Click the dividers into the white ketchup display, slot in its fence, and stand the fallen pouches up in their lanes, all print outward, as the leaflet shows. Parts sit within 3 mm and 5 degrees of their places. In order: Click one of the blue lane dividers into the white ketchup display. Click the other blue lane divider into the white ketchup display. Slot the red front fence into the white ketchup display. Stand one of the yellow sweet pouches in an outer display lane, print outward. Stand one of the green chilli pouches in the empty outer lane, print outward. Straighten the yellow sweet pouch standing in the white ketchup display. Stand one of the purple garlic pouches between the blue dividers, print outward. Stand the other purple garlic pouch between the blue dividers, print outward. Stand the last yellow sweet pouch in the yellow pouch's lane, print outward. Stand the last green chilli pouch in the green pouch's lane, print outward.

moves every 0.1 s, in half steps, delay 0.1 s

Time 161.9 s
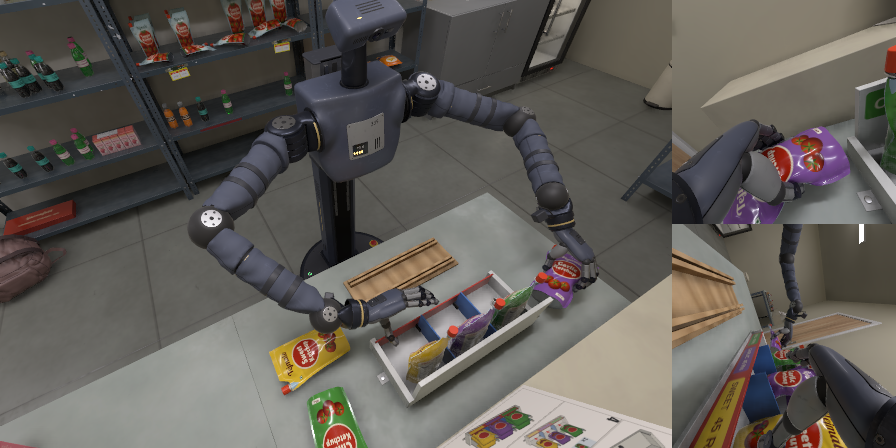C549 R534682333570567475565455561096t515481619i521611622m504614622r487614617l472610598e423626361 L637689364489593465439521577054t520488625i521418625m504420626r487413622l472401605e635643481

R460488503522530495500 L458468528499524473500
R461494501522530495500 L458470528499524473500
R464496500521530497500 L455470525499524473500e506480523
R463498498523528498500e464498526 L454472523499524473500
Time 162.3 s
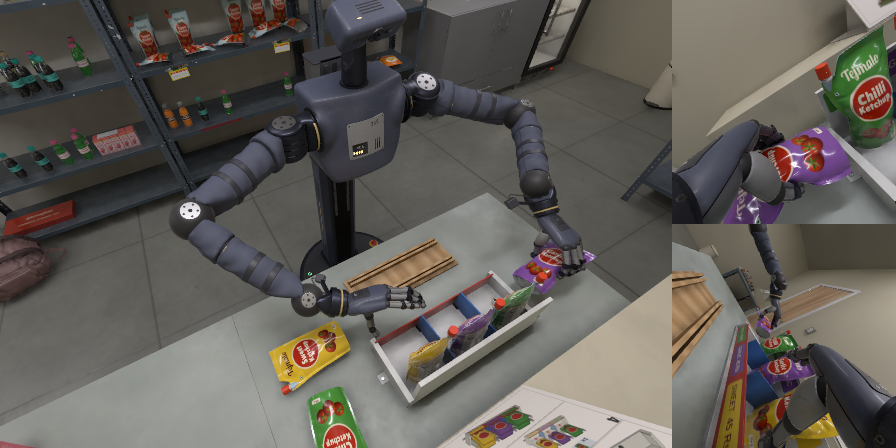C549 R525679333566570471575444536096t515481619i521611622m504614622r487614617l472610598e411627368 L629682370502594465460533586054t520488625i521418625m504420626r487413622l472401605e636641487

R463498498523528498500 L454472520499526473500
R464500496523528498500 L451476516498526475500
R464502496524528499500 L448476514498524475500
R463500495526528500500 L445478507497524472500
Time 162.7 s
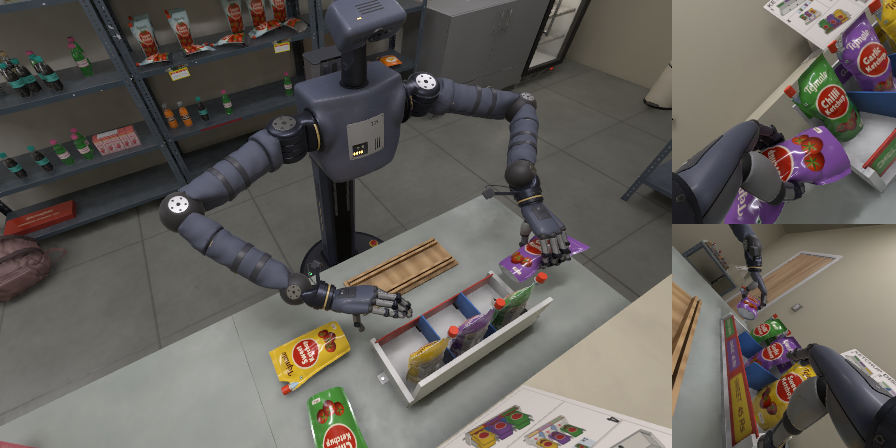C549 R517679333560574470579440509096t515481619i521611622m504614622r487614617l472610598e403627374 L619677374514591462485540590054t520488625i521418625m504420626r488413622l472401605e637637490

R461502494526528500500 L444480502497524472500
R462502492526528500500 L441482499496524473500
R462502492525526502500 L440482497496524473500
R461502491525526502500 L439484494496522473500
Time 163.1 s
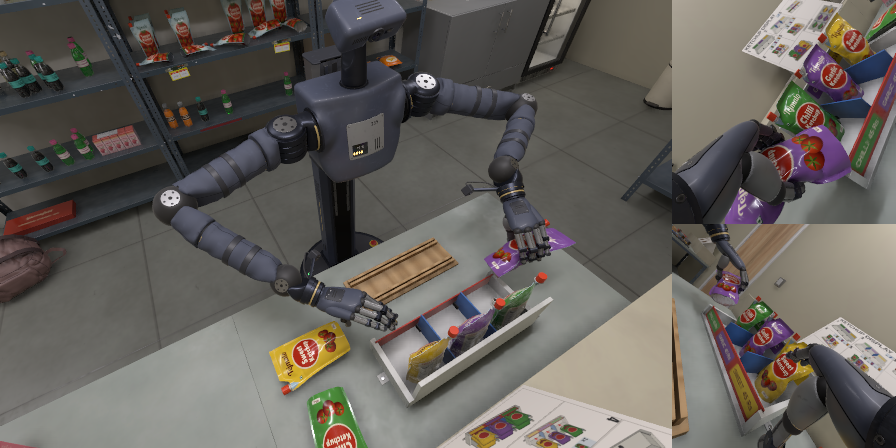C549 R509680331553580473578441480096t515481619i521611622m504614622r487614617l472610598e397628380 L607673374526586456510543590054t520488625i522418625m504420626r488413622l472401605e637638488

R459502490528526501500 L439486491495522471500
R459504490529524503500 L437488490495524471500e496498462
R457504489527524503500 L436488489494524472500e494496458
R457504486527524503500 L437490487494522472500
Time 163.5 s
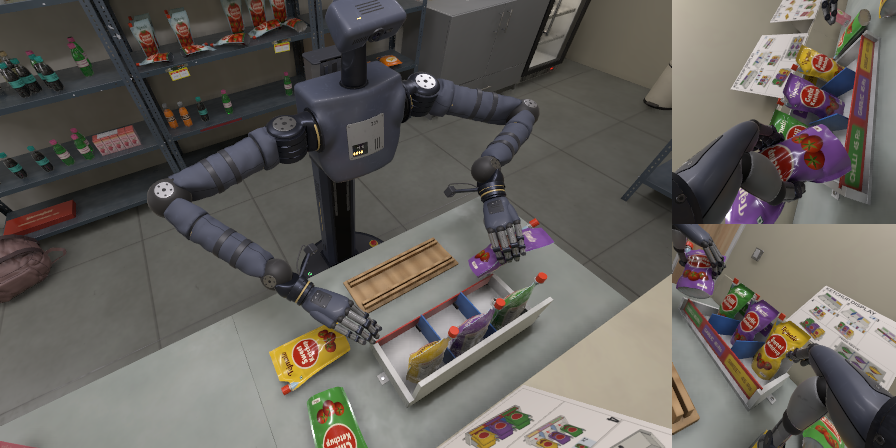C549 R500681329548586481573449454096t515481619i521611622m504614622r487614617l472610598e393625384 L595670372536578448534541585054t521488625i522418625m504421626r488413622l472401605e636638481

R456508488531522504500 L437492487494522472500
R456508488531522504500 L438490486494524472500
R454512489531522501500 L438492486495524471500
R454512487531520501500 L439492484495522471500
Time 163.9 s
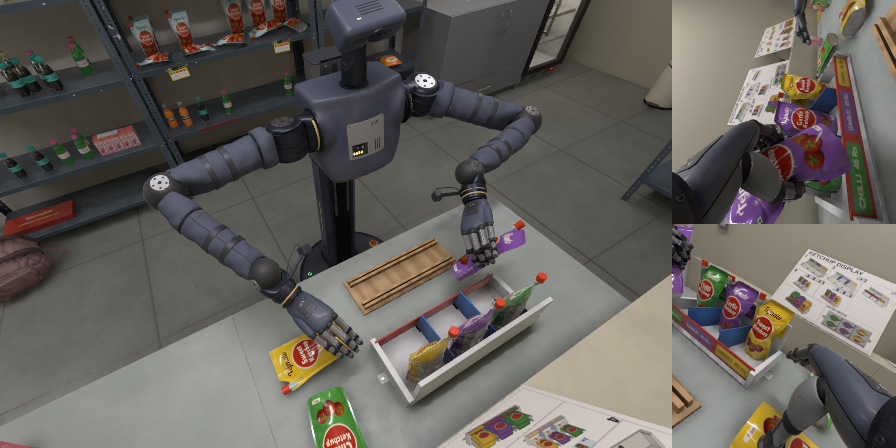C549 R489683327543590494563466430096t515481619i521611622m504614622r487614617l472610598e389624389 L580668368542566437559533574054t521488625i522418625m504421626r488413622l472401605e634639468

R452514485532520502500 L441492485494522472500
R454520487529518503500 L442492483494522472500e484488451
R458526487528516501500 L443496482494522472500e480480446
R468524491521514501500 L443496477494522472500e479484448
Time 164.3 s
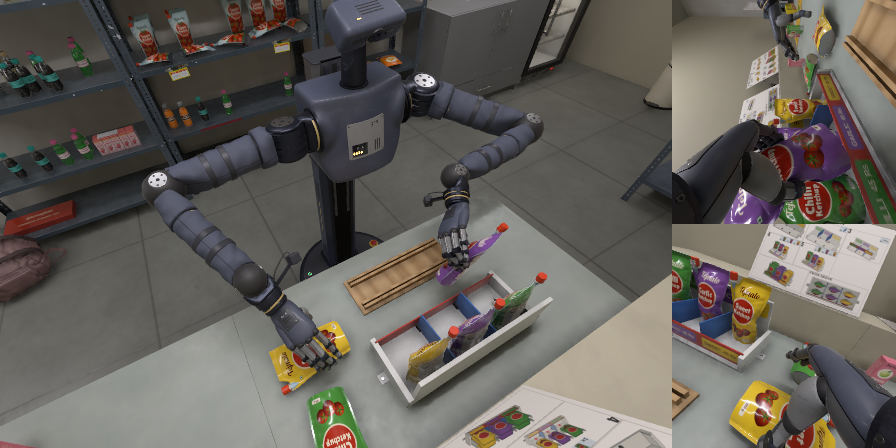C549 R480686324542591507553482417096t515481619i521611622m504614622r487614617l472610598e388625391 L568666364544555429574523563053t522488625i522418625m504421626r488413622l472401605e631638460

R478518493513508502500 L446496477494522472500e477486451
R488510497506504502500 L452498475494522472500
L458500473495520475500
R501500503500500500500 L472500477496514481500
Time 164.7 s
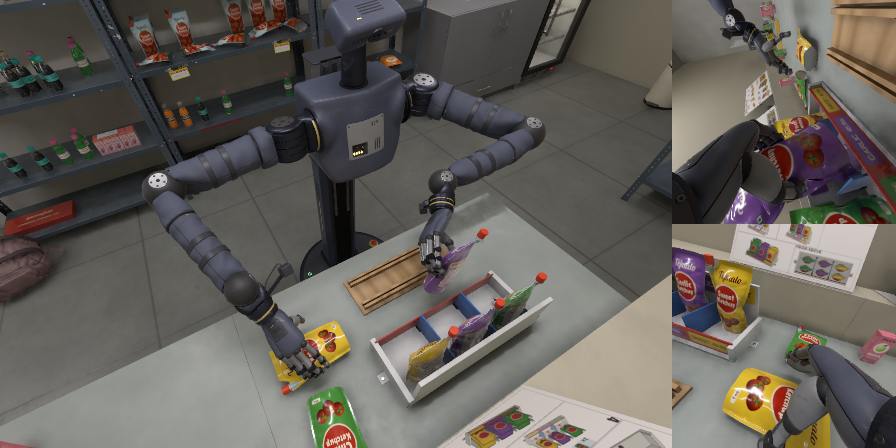C549 R475691323542590515547492412096t515481619i521611622m504614622r487614617l472610598e389624390 L557666358542543420587508549053t522488625i522418625m504421626r488413622l472401605e626635449

L483500486498510489500
R500498500 L493498493499506494500
hold
L499498502
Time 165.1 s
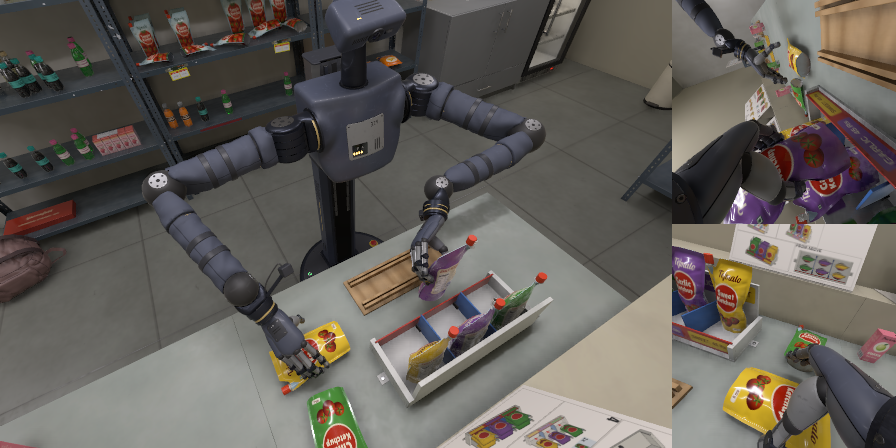C549 R475691323542590515547493412096t515481619i521611622m504614622r487614617l472610598e389625390 L552666354539537416591499542053t522487625i522418625m504420626r488413622l472401605e623633445

hold
hold
hold
hold
